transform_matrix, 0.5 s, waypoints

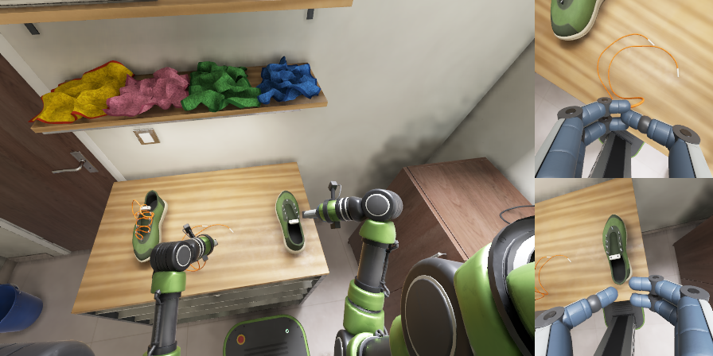R 409 -224 1181, 36 8 -93, -8 -99 -11, 13, tips 0 -16 129, 12 15 131, -12 14 131. L 394 180 1050, 22 21 -95, 44 -89 -9, 0, tips 0 5 128, 12 -1 131, -12 1 130. Base. Camera 105 -11 1832, 59 -9 -80, -15 -99 0
right matrix: 0.928 -0.078 0.365 0.409 -0.114 -0.991 0.077 -0.224 0.355 -0.113 -0.928 1.181; gripper: 0.013; thumb: 0.000 -0.016 0.129; index: 0.012 0.015 0.131; middle: -0.012 0.014 0.131
left matrix: 0.871 0.440 0.220 0.394 0.399 -0.893 0.207 0.180 0.288 -0.093 -0.953 1.050; gripper: 0.000; thumb: 0.000 0.005 0.128; index: 0.012 -0.001 0.131; middle: -0.012 0.001 0.130
base: 0.000 0.000 0.000

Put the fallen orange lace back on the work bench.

right matrix: 0.928 -0.078 0.364 0.409 -0.114 -0.991 0.077 -0.224 0.355 -0.113 -0.928 1.181; thumb: 0.000 -0.015 0.129; index: 0.012 0.015 0.130
left matrix: 0.796 0.605 0.031 0.394 0.602 -0.796 0.065 0.063 0.064 -0.033 -0.997 0.932; thumb: 0.000 -0.006 0.120; index: 0.012 0.009 0.125; middle: -0.012 0.008 0.124
